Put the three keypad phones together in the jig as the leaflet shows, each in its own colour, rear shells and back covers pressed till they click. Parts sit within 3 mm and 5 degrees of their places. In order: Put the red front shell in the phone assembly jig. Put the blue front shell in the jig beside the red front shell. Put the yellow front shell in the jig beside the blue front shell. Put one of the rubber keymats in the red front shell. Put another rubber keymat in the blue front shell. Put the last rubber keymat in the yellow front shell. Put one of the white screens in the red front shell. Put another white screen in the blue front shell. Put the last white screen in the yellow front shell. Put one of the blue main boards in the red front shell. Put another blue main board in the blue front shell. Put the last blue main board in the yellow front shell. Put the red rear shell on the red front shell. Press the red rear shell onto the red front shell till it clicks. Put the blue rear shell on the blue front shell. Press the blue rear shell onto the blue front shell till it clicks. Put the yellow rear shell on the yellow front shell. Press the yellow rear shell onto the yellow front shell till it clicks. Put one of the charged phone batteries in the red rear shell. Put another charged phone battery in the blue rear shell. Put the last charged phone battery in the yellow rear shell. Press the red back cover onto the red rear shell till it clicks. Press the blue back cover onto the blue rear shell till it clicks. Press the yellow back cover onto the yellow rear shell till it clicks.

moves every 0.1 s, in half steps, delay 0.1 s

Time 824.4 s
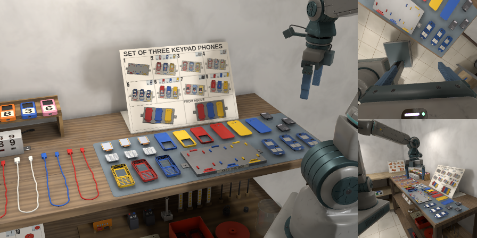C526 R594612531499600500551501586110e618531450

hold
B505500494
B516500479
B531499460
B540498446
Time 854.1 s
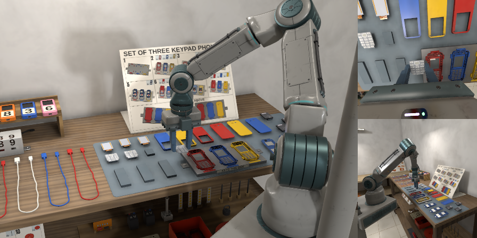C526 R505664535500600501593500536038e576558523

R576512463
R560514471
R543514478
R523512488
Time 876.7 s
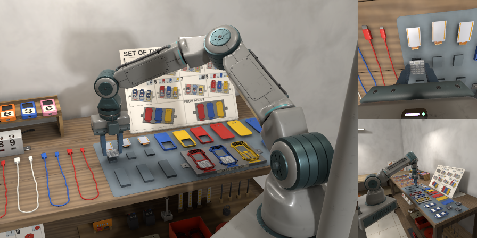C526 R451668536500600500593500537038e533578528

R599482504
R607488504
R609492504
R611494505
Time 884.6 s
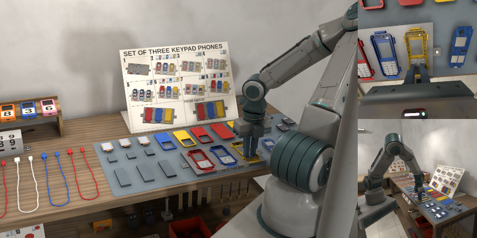C526 R557672540500600500593500537013e614555505

R500494502
R501490504
R501490504
R502496502500500500532
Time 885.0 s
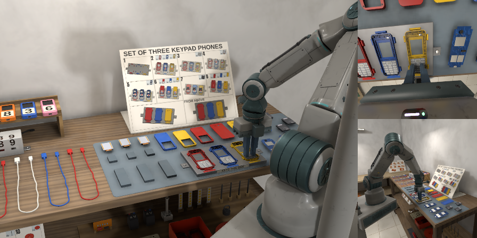C526 R557671540500600500593500537013e614554504

hold
hold
hold
hold
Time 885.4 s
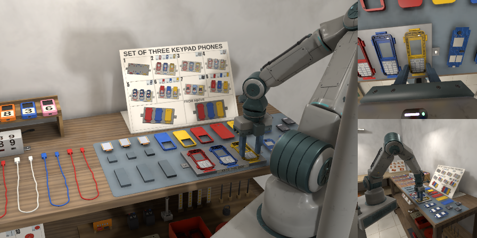C526 R558670541500600500593500537045e614554504

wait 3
R498484500
R494470501
R472464507
R446472516500500500497
R418480525
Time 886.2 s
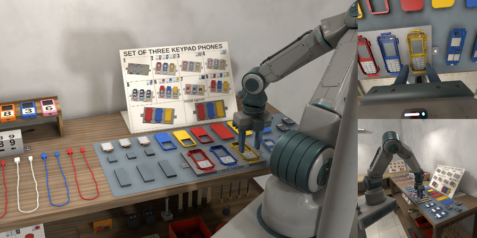C526 R556666541499600500593500537045e613552502

R399488530
R390492530
R390496532
R392498533
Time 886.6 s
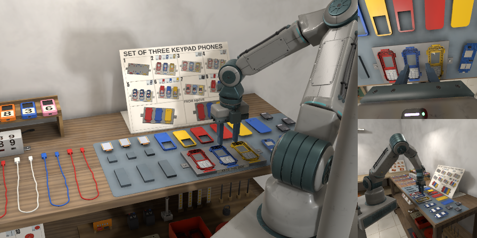C526 R540663546500600500593500537042e602554512

R392498533
R390500532
R390502530
R392504531
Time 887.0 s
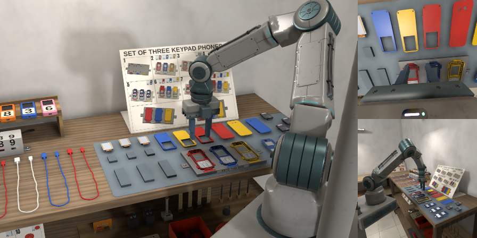C526 R515662553500600500593500537042e586560523

R392504531
R392506533
R392508531
R399512530
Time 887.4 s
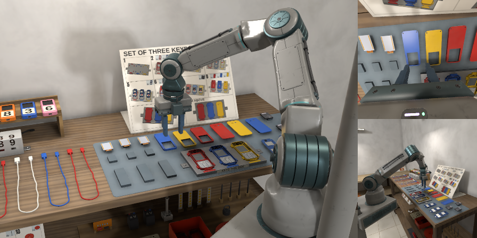C526 R494663559500600499593500537042e569569531

R410512526
R429512521
R448510517
R472510509
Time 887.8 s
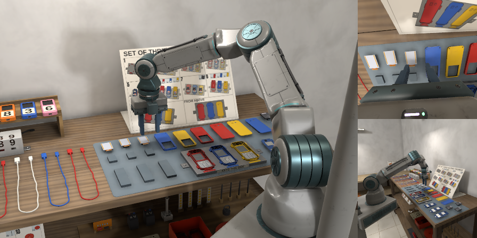C526 R475666564500600499593500537042e553578534

R489510504
hold
hold
hold
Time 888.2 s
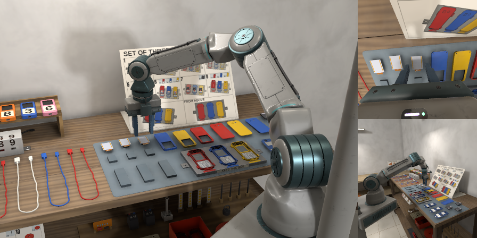C526 R471667566500600500593500537042e549581535

hold
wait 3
R500516498
R498532498
R498536500
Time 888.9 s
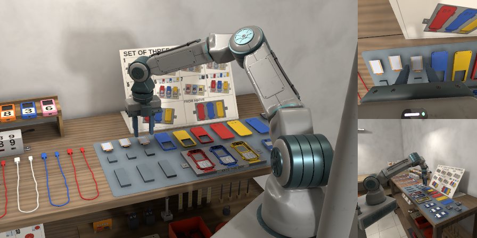C526 R472669565500600500593500537042e550581535

R498526502
R500512500
hold
hold
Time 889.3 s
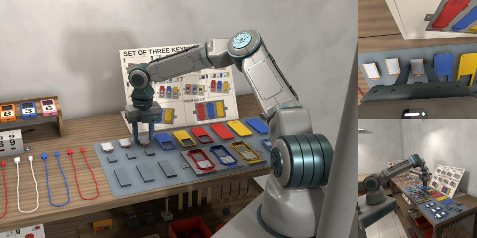C526 R471674565500600500593500537042e549584536

R500500500500500500488
hold
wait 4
R500484500
R503470496
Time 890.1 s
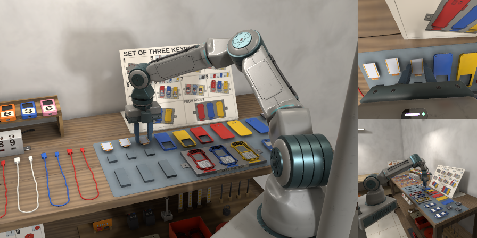C526 R471674565500600500593500537033e549584536

R521458488
R544460474
R568466462
R585478449
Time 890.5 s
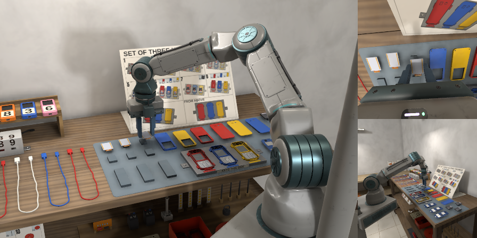C526 R475667563500600500593500537033e553578534

R594488444
R596494443
R596500443
R594506443
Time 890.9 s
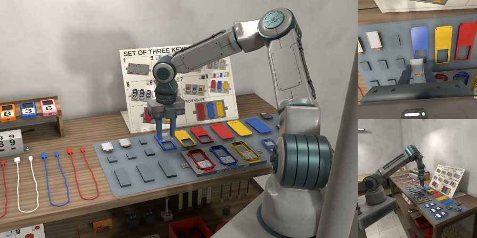C526 R493664553500600500593500537033e569566530

R590510446
R580512452
R564516461
R546516472
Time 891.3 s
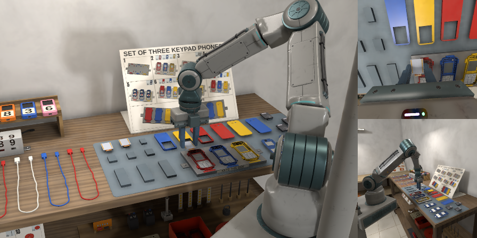C526 R511665542500600500593500537033e583558522

R523514486
R509510496
hold
hold
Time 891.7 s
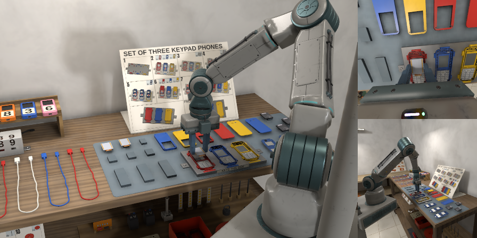C526 R517668538500600500593500537033e586557521

hold
hold
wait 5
R500508500
R500514502
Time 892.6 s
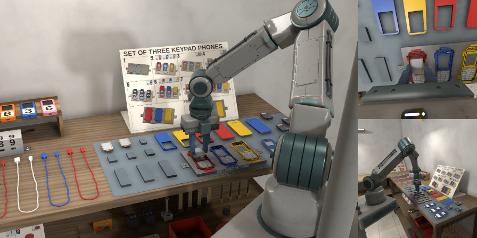C526 R517668538500600500593500537033e586557521

R500514502
R500508500
R500504498
R500502498500500500507
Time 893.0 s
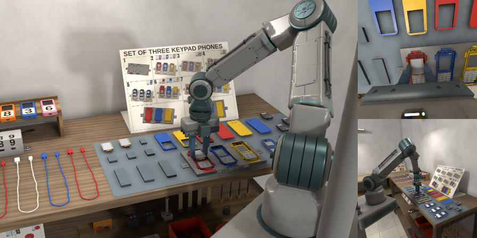C526 R517671538500600500593500537033e586558522

hold
R500500500
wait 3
R500484500
R496470501
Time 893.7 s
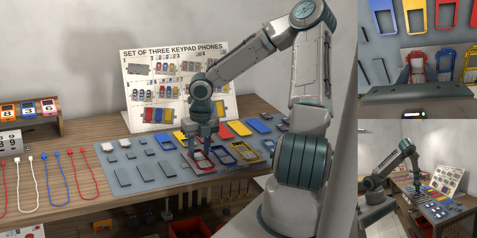C526 R517671538500600500593500537040e585559522

R474462509
R450468519500500500503
R421478530
R404486535
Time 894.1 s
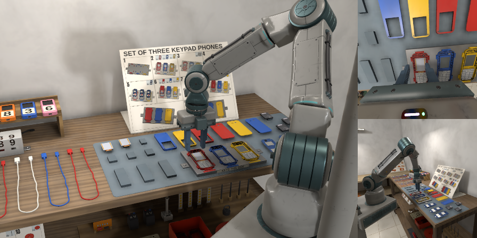C526 R513665540500600500593500537043e584557521

R395492537
R395496539
R397500540
R397502540502502500500
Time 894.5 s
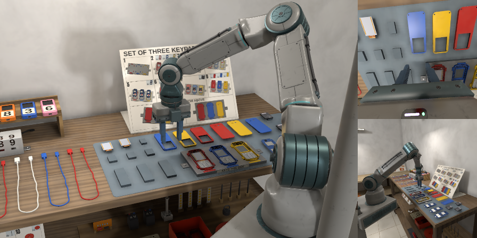C526 R495663546500600499593500537043e569564528

R397504540
R397508538
R404510535
R414514533
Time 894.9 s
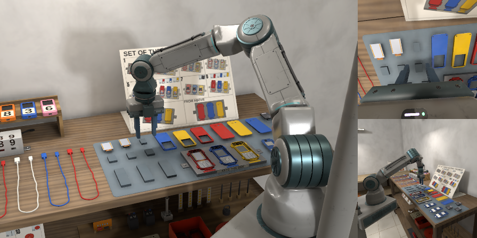C526 R472663555500600500593500536043e551574532

R432514528
R450514519
R471512511
R489508504
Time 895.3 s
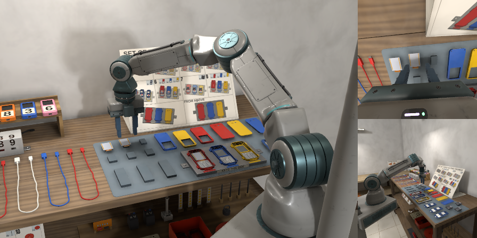C526 R458666560500600500593500536043e538584533

R500504502
R502502500
hold
hold
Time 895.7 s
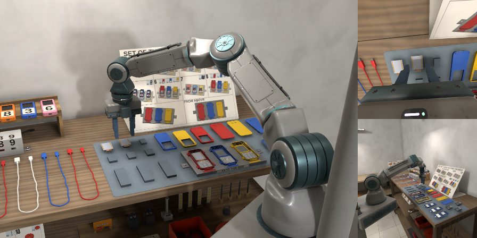C526 R456667561500600500593500536043e536585533

hold
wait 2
R500516500
R500532500500498500500
R500536500
